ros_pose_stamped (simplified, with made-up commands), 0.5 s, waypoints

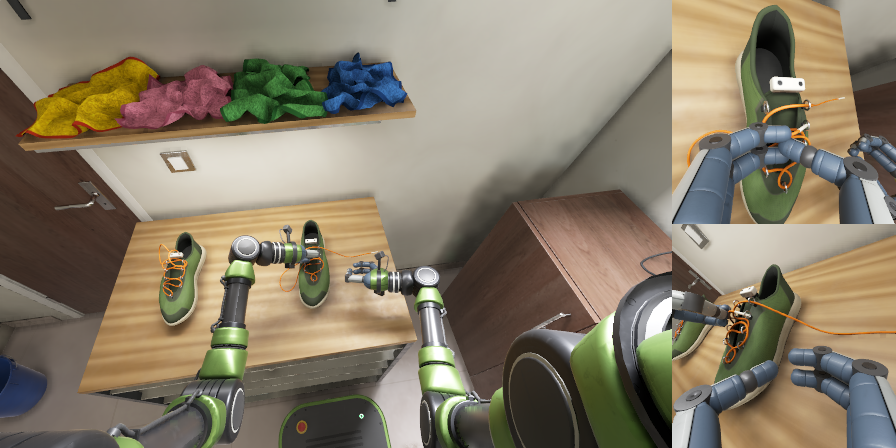R 520 -122 971, 65 58 -50, 41 -81 -42, 10, tips 0 -14 130, 12 13 131, -12 13 131. L 573 7 993, 33 -44 -83, -24 -89 38, 0, tips 0 3 128, 12 -2 131, -12 -1 130. Base. Camera 107 -11 1785, 59 -9 -80, -15 -99 0
right_pose: {position: {x: 0.5198, y: -0.1220, z: 0.9715}, orientation: {x: -0.860, y: -0.099, z: -0.409, w: 0.289}}
right_gripper: {position: 0.0104}
right_thumb: {thumb_x: 0.0000, thumb_y: -0.0143, thumb_z: 0.1297}
right_index: {index_x: 0.0115, index_y: 0.0129, index_z: 0.1307}
right_middle: {middle_x: -0.0115, middle_y: 0.0134, middle_z: 0.1307}
left_pose: {position: {x: 0.5733, y: 0.0074, z: 0.9927}, orientation: {x: 0.954, y: -0.080, z: 0.194, w: 0.216}}
left_gripper: {position: 0.0000}
left_thumb: {thumb_x: 0.0000, thumb_y: 0.0035, thumb_z: 0.1280}
left_index: {index_x: 0.0115, index_y: -0.0019, index_z: 0.1305}
left_middle: {middle_x: -0.0115, middle_y: -0.0008, middle_z: 0.1299}
base: {forward: 0.0000, left: 0.0000, turn_left: 0.000}

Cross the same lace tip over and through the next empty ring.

right_pose: {position: {x: 0.5197, y: -0.1219, z: 0.9715}, orientation: {x: -0.860, y: -0.099, z: -0.409, w: 0.289}}
right_gripper: {position: 0.0102}
right_thumb: {thumb_x: 0.0000, thumb_y: -0.0144, thumb_z: 0.1297}
right_index: {index_x: 0.0115, index_y: 0.0130, index_z: 0.1306}
right_middle: {middle_x: -0.0115, middle_y: 0.0138, middle_z: 0.1306}
left_pose: {position: {x: 0.5737, y: 0.0052, z: 0.9913}, orientation: {x: 0.960, y: -0.083, z: 0.185, w: 0.193}}
left_thumb: {thumb_x: 0.0000, thumb_y: -0.0063, thumb_z: 0.1212}
left_index: {index_x: 0.0115, index_y: 0.0081, index_z: 0.1243}
left_middle: {middle_x: -0.0115, middle_y: 0.0077, middle_z: 0.1240}
base: {forward: -0.0002, left: 0.0000, turn_left: 0.000}
